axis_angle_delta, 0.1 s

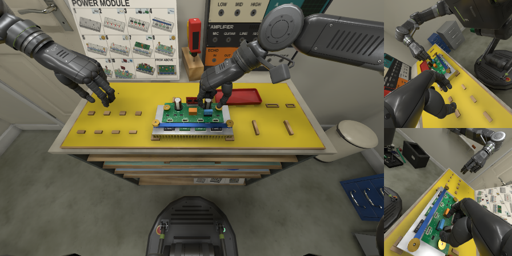R 458 -59 110, 0 2 -100, -1 100 2, 22, tips 15 21 124, 15 73 126, 6 43 74, -10 40 66, -21 40 60. L 444 268 145, 0 0 -100, 17 98 0, 34, tips 15 -22 124, 24 -71 125, 7 -71 125, -10 -40 66, -21 -39 60. Base. Head 0 45. Camera 180 1 411, 54 0 -84, 0 -100 0

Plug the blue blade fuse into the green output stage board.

right position: -0.2 -2.8 3.2; rotation: 0.73 -0.05 -0.68 0.1; gripper: 2.2; thumb: 0.0 0.0 0.0; index: 0.0 0.0 0.0; middle: 0.0 0.0 0.0; ring: 0.0 0.0 -0.1; little: 0.0 0.0 0.0
left position: 0.0 0.0 0.0; gripper: 3.5; thumb: 0.0 0.0 0.0; index: 0.0 0.0 0.0; middle: 0.0 0.0 0.0; ring: 0.0 0.0 0.0; little: 0.0 0.0 0.0
base: 0.0 0.0 0.0
